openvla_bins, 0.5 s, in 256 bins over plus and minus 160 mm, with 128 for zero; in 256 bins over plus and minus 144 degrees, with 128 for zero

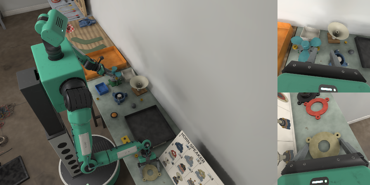R 77 528 1361, 20 96 17, -95 23 -22, 110. L -238 -164 1737, 71 27 65, 35 66 -66, 44. Base. Camera 2183, 0 -67 -75

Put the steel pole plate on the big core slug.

128 128 128 128 128 128 222 128 128 128 128 128 128 102 128 128 128
